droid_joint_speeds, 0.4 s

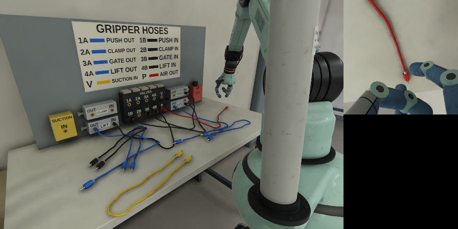R joints 42 38 91 12 34 -21, 440 -400 112, 18 -12 -98, 85 -47 22, 34, tips 0 29 103, 20 11 146, -20 12 147. Torso joints 281. Base. Camera -160 485 413, 72 -58 -37, -63 -78 -1

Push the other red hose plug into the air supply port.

[-0.08, 0.11, -0.22, -0.82, -0.14, 1.86, 0.77, 0.000, 0.000, 0.000, 0.000, 0.000, 0.000, 0.000, 0.000, 0.000, 0.000, 0.000, 0.000, 0.000]
